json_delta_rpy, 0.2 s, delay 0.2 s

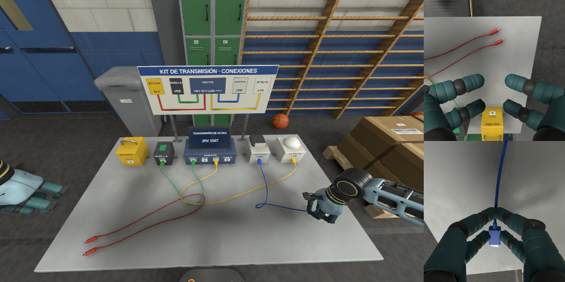R 330 -409 54, -1 -3 -100, 99 -15 0, 0, tips 19 -3 131, 19 6 132, -19 14 131, -19 -13 131. L 285 428 255, 0 0 -100, 0 100 0, 22, tips 19 19 109, 19 -19 109, -19 -19 109, -19 19 109. Base. Camera 133 -2 639, 72 -1 -70, -1 -100 0

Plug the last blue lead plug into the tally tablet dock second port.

{"right": {"position": {"x": 38.3, "y": 27.0, "z": 0.1}, "rotation": {"roll": 0.2, "pitch": 0.2, "yaw": 12.0}}, "left": {"position": {"x": 0.7, "y": 0.1, "z": -0.2}, "grip": 0.20}}
